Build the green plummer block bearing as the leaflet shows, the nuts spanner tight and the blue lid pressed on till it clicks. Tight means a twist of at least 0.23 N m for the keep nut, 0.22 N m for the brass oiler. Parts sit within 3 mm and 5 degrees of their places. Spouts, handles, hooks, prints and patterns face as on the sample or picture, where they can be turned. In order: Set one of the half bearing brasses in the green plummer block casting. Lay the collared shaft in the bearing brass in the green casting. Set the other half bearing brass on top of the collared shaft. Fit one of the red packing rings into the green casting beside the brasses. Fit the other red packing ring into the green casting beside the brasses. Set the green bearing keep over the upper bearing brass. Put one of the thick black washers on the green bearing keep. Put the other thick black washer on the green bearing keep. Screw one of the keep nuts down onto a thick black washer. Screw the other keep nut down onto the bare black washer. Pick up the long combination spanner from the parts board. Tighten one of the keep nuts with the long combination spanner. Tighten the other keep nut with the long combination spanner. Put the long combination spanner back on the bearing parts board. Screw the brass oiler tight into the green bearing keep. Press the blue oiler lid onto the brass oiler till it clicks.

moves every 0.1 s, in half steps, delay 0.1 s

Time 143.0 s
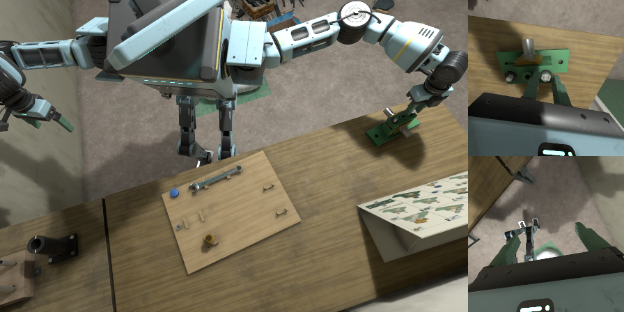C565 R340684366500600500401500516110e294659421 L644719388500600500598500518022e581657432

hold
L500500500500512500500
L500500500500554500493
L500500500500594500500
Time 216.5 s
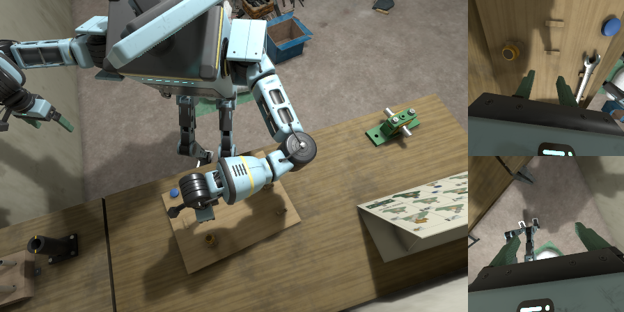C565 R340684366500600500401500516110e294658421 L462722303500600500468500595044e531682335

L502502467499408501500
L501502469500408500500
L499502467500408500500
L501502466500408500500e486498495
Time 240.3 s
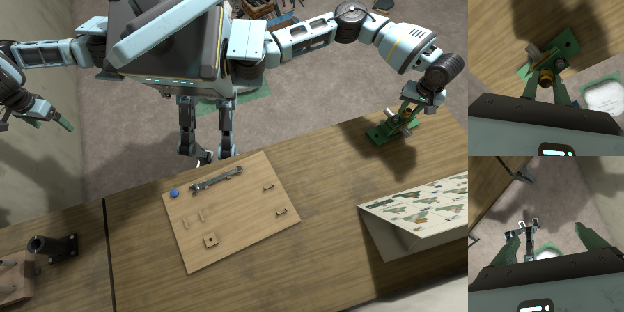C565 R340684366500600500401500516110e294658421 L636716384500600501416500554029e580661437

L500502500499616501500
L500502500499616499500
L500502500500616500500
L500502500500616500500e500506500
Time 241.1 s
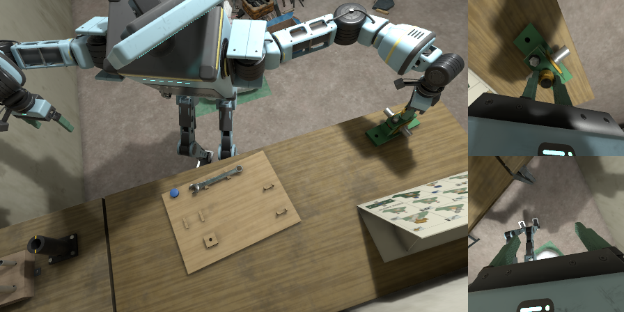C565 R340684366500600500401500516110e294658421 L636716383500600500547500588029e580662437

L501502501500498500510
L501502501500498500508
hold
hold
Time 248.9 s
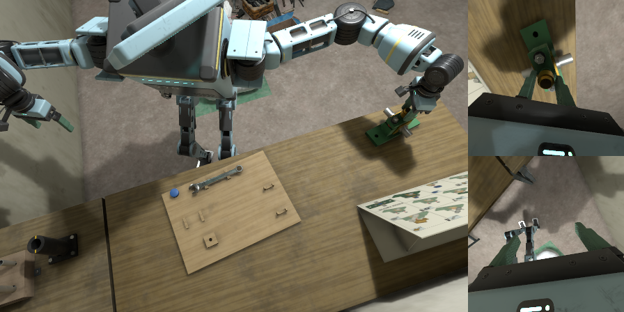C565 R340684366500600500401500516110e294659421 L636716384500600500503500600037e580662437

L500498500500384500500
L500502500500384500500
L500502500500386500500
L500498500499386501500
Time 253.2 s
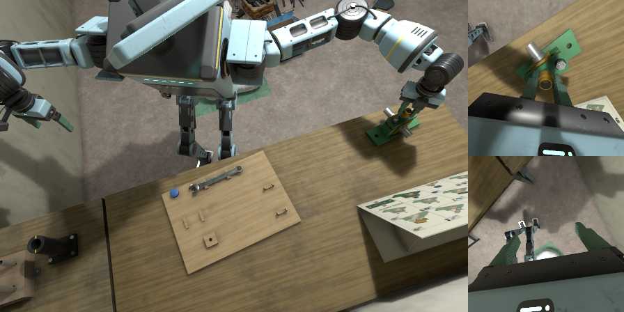C565 R340684366500600500401500516110e294658421 L636716384500600500592500460028e579657437

L500500497500522500500
L500500497500522500500
L500500497500522500500
L500500497500522500500
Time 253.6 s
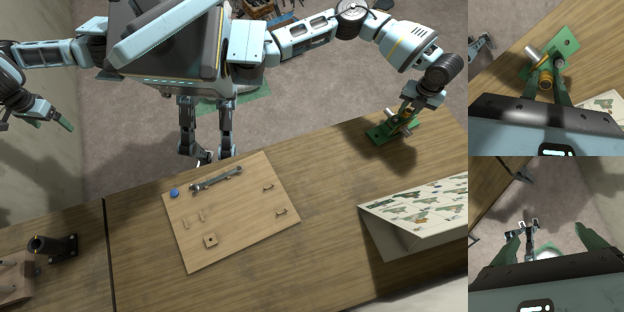C565 R340684366500600500401500516110e294658421 L636716384500600500585500447028e579657437

L499500499500524500500
L499500499500524500500
L499500499500522500500
L499500499500522500500
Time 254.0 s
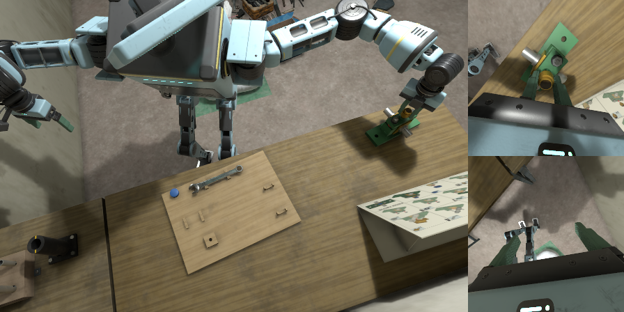C565 R340684366500600500401500516110e294658421 L636716384500600500575500434028e579657437

L499500499500522500500
L499500499500524500500
L499500499500524500500
L500500500500500500500
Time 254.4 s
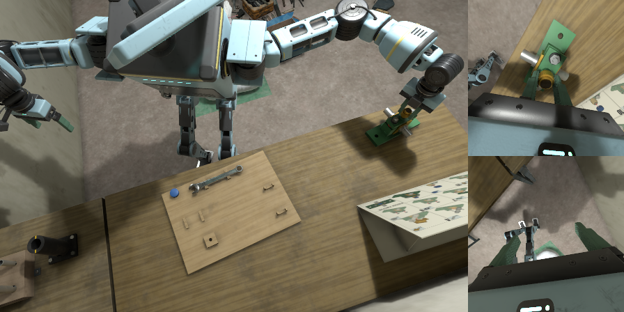C565 R340684366500600500401500516110e294658421 L636716384500600500565500424029e579657437

hold
hold
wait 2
L501500501500498500510
hold
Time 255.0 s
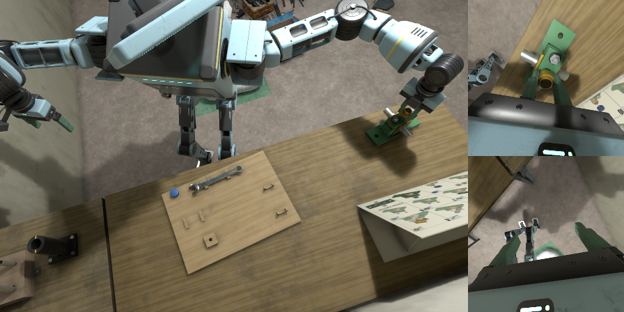C565 R340684366500600500401500516110e294658421 L636716384500600500566500425028e579657437

hold
hold
hold
L499486499
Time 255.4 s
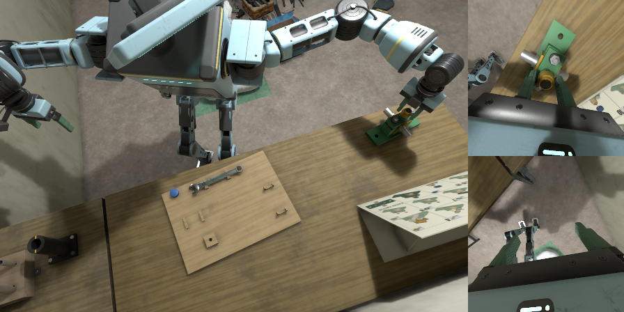C565 R340684366500600500401500516110e294658421 L636716384500600500567500425038e579657437

L499464499500500500508
L481446491500506500500
L457438476500516497500
L428456458500528497500
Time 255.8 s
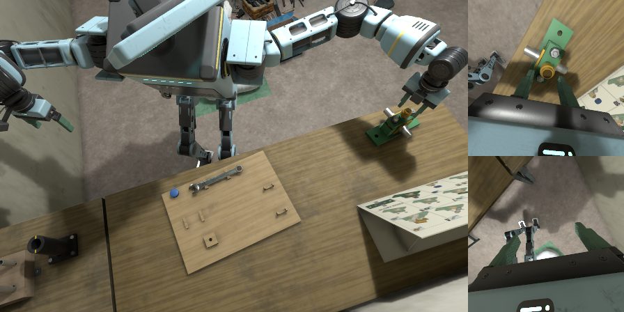C565 R340684366500600500401500516110e294658421 L633708382500600500564500423046e579655437

L403488443500538500500
L393508437501542501500e500506503
L390512434501544501500e504510496
L387512434500544500500e506508487
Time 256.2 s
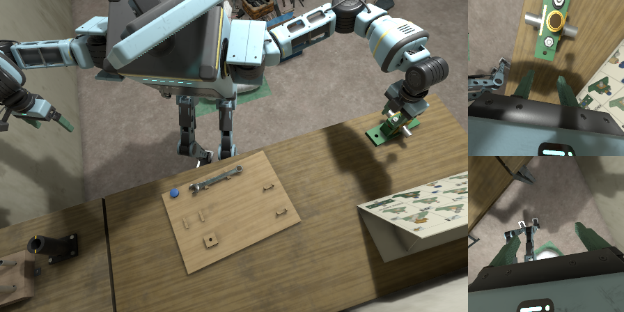C565 R340684366500600500401500516110e294658421 L613705370501600500540500408046e578653440

L387512434499544501500e510508474
L390512434499544501500e513510464
L390514434499544501500e516512452
L389514439501542501500e516514442
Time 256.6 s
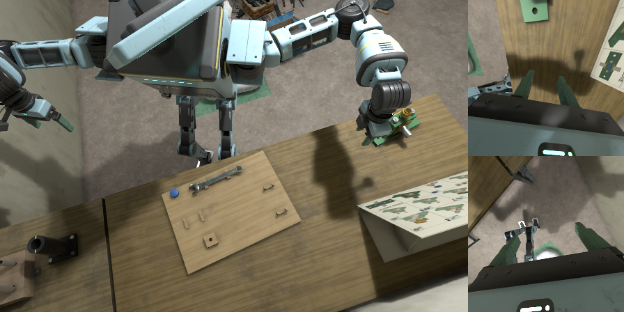C565 R340684366500600500401500516110e294658421 L588707356501600499508499400046e580655435

L385512440501544501500e516514431
L386510444500544500500e514520427
L386512447500544500500
L384512450499544501500
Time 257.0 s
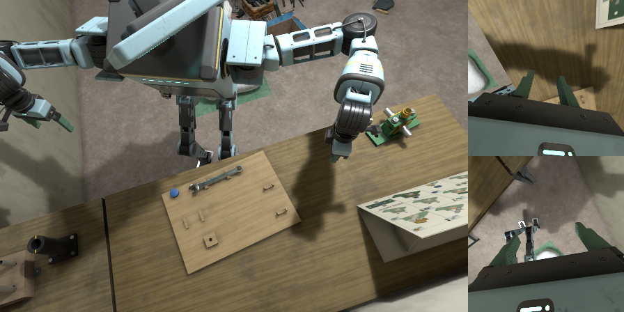C565 R340684366500600500401500516110e294659421 L563710343501600500474500403046e583658421

L383514455500544503500
L379512459500544500500
L379512462500544500500
L378512466500544500500
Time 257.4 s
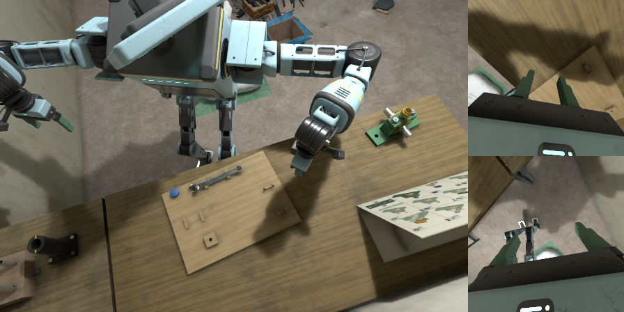C565 R340684366500600500401500516110e294659421 L536712334501600500444500417046e583665399

L378512469500544500500e460538382
L377512473500544500500
L377510476500542500500
L376512480500542503500
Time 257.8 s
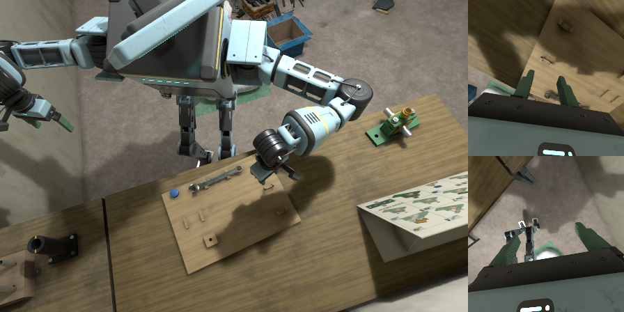C565 R340684366500600500401500516110e294659421 L509715327501600500420501441046e574673372

L373512483500544503500
L373512489500544500500e407520406
L372510491500544500500e403498414
L371510492499542501500e396494424
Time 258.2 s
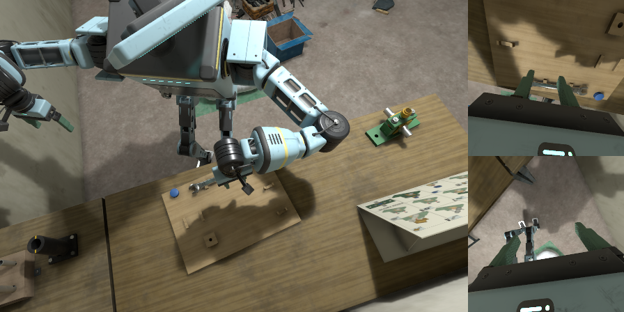C565 R340684366500600500401500516110e294658421 L481718324501600500405501470046e556680350

L373512492500542500500e393496434
L373512492501544501500e388484443
L371510492500544503500e387484453
L376512492499542501500e389498465
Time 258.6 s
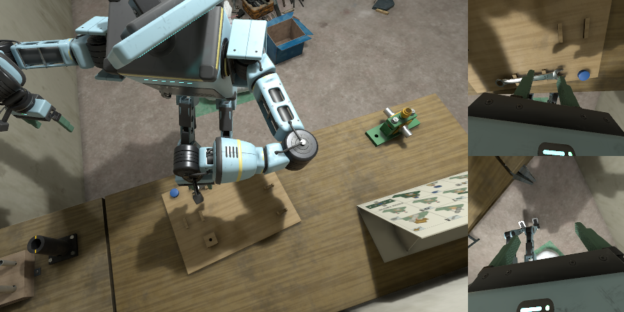C565 R340684366500600500401500516110e294658421 L453720323501600500400501503046e532678335

L382516494500540500500e388502475
L406530494501530501500
L442548496500518503500
L476556497499510501500
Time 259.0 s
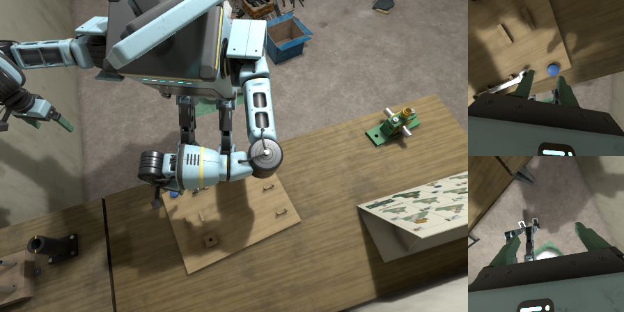C565 R339685366500600500401500516110e294658421 L430725322501600500404501528046e508678329

L494550498
L500532500
L500514500
hold
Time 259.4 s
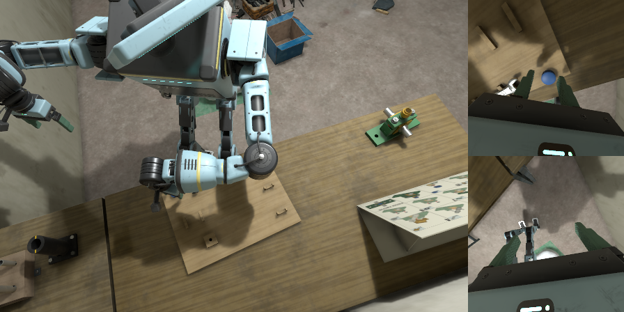C565 R340684366500600500401500516110e294658421 L428734322500600500405500531046e505683329

hold
L498504509
L495508517
L494514516
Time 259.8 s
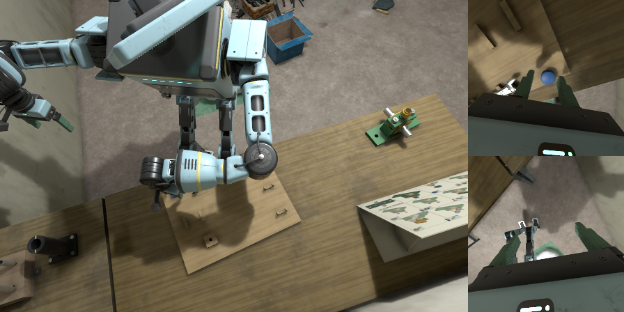C565 R340684366500600500401500516110e294658421 L428735323500600500405500531046e505684330

L496518510
L499520504
L500518500
L501512499
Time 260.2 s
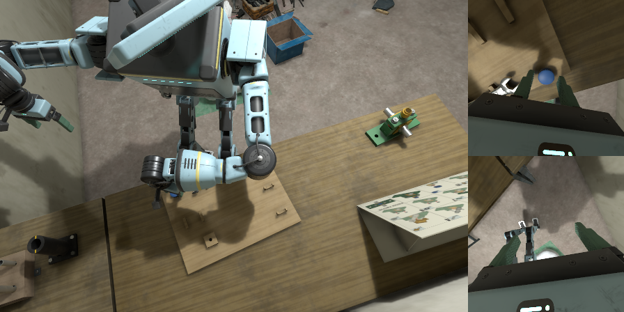C565 R340684366500600500401500516110e294658421 L427739325500600500405500531046e505686330

L500504500
hold
hold
L500500500501500501477
hold
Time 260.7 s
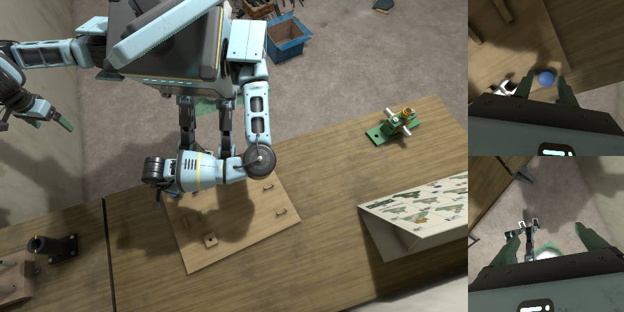C565 R340684366500600500401500516110e294658421 L427740325500600500405500531046e505687330

hold
hold
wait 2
L500496500500500500490
L500480500
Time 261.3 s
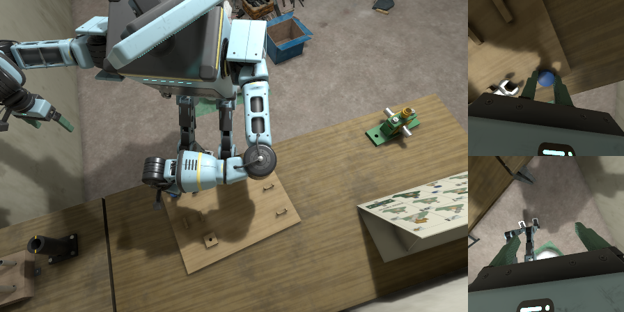C565 R340684366500600500401500516110e294658421 L427740325500600500405500531031e505687330

L500458500
L506426500500498500500e504458493
L516406500499494499500e512444492
L554422502499484499500
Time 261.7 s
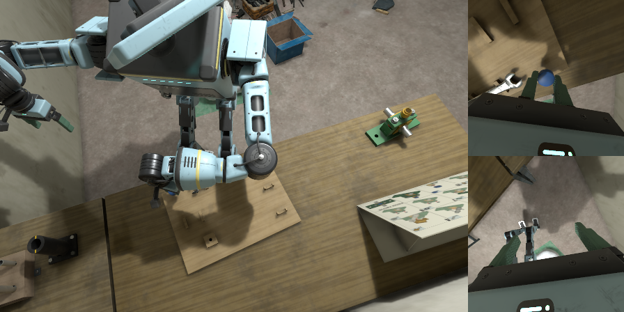C565 R340684366500600500401500516110e294658421 L427731325500600500405500531031e506682329

L597452506500472500500
L621476506501464501500
L626488505501462499500
L625494507501464499500e619494544
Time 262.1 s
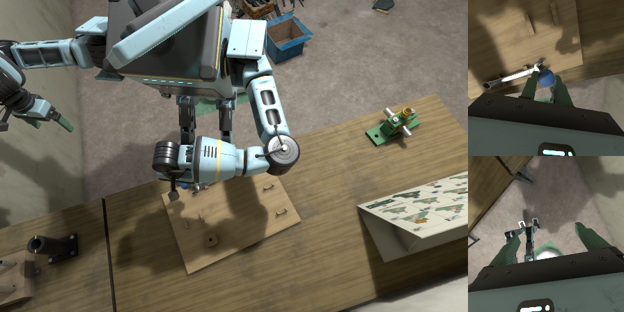C565 R340684366500600500401500516110e294658421 L445718325499600499401499512031e523677331

L625494507501462499500e619490555
L625494507501462499500e611490564
L625492507501462499500
L625492507500462500500
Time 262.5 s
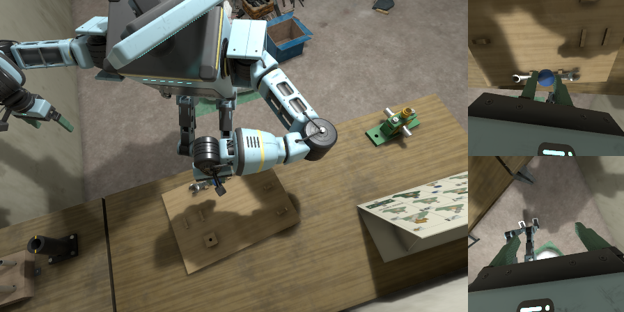C565 R340684366500600500401500516110e294659421 L473717326500600500401500484031e548675343

L625492510500462500500
L623494513501462499500
L623492515501462499500
L622492520501462499500
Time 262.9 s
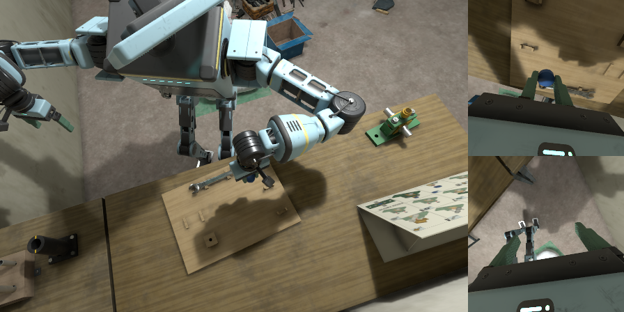C565 R340684366500600500401500516110e294659421 L500715328499600500410499456031e569673364

L622492523500462500500
L619490526499462499500
L621492530500462497500
L620492534501462499500
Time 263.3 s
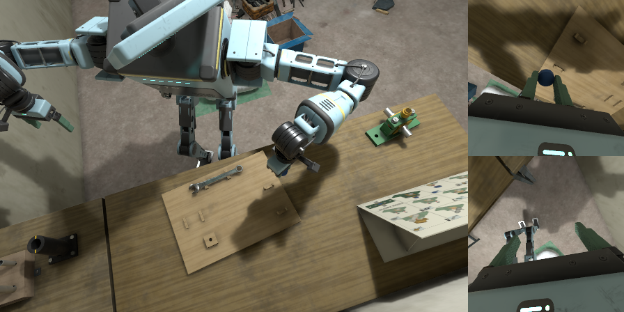C565 R340684366500600500401500516110e294659421 L527713333499600500427499432031e581668389

L620492537500462500500e512482607
L617490540500462500500e505486600
L616490544500462500500e498490592
L613492547500462500500e492488581
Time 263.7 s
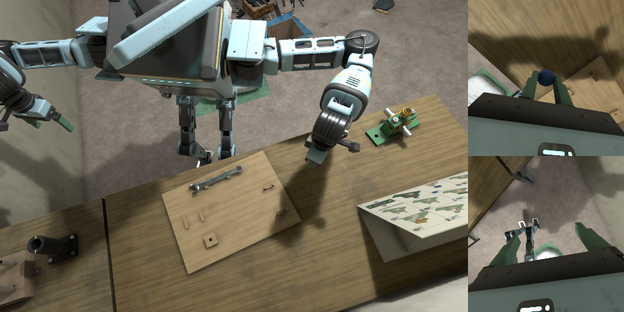C565 R340684366500600500401500516110e294659421 L554711341499600500450500414031e584664413

L611492550501462499500e490492574
L611492556501462499500
L611492556500462500500
L610492560500462500500
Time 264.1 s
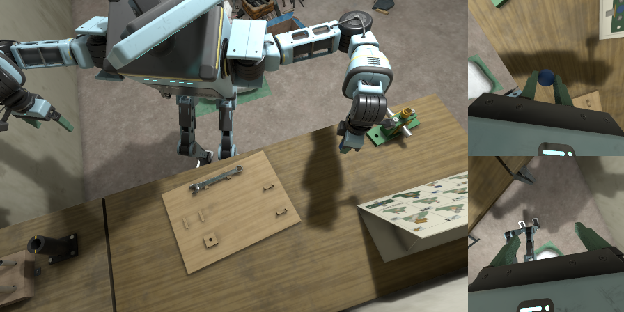C565 R340684366500600500401500516110e294658421 L579709352500600500476500403031e582661430

L608490562501462499500e487496542
L608492562501462499500e490500529
L610492560499462499500e493496520
L610492560499462499500e494496516
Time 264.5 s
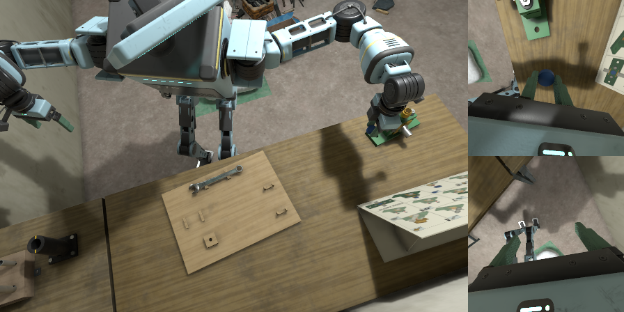C565 R340684366500600500401500516110e294659421 L603708365499600500505500400031e579660439

L607492560501464499500e499498501
L604492558501466499500
L594496551501468499500
L566508534501478499500
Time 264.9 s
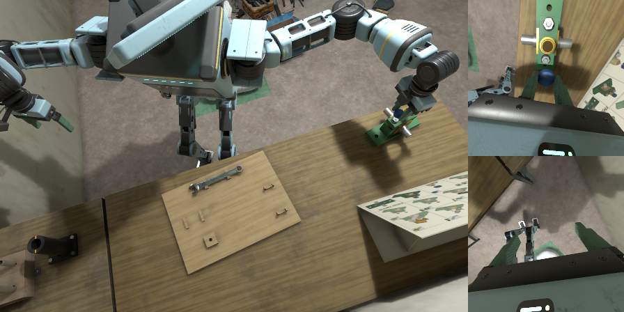C565 R340684366500600500401500516110e294658421 L627706379499600500533500406031e579659440

L534520516501488499500
L512516505
hold
hold
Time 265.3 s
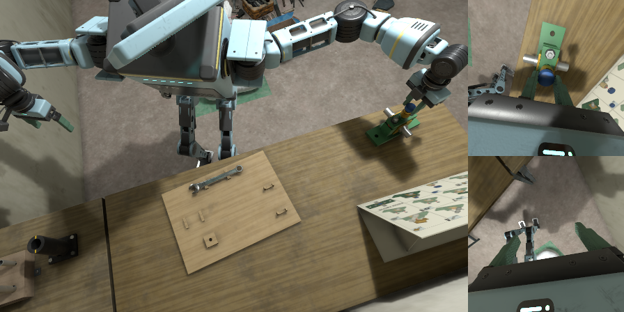C565 R340684366500600500401500516110e294658421 L636708384500600501544501410031e580660437

hold
hold
L500502497
L500506497
L499508499
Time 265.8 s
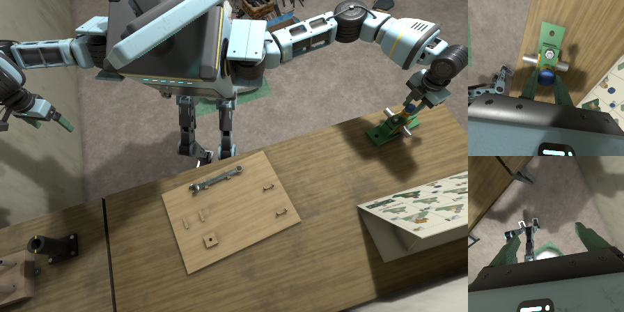C565 R340684366500600500401500516110e294658421 L636709384500600501543500410031e580660437

L499510499
L499510499497500500500
L500510500
L500512500500500500500
